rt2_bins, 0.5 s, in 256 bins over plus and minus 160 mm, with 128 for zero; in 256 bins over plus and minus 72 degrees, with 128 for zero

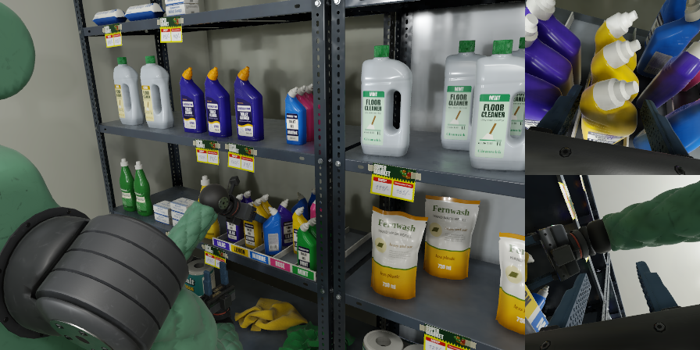R 744 59 -1, 0 0 100, -97 26 0, 55. L 936 13 97, 78 -21 -59, -26 -97 0, 69. Base. Camera -236 -583 642, 86 41 -29, 41 -91 -6

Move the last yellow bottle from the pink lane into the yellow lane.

0 128 128 128 128 128 128 127 84 128 138 128 132 131 94 128 128 128
